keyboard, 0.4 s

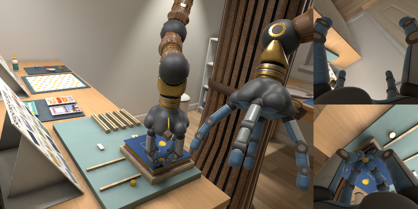R 58 437 626, -1 100 0, -68 -1 74, 14, tips 0 -17 179, 17 0 178, 0 17 179, -17 0 179. L 212 288 428, -25 85 -46, 84 -4 -54, 195, tips 0 110 179, 110 0 179, 0 -110 179, -110 0 179. Base. Camera 531, 4 38 92, 100 -10 0

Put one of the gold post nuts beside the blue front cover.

R> r2 q30 z7 thumb 0 -6 0 index 7 0 1 middle 0 7 1 ring -7 0 1
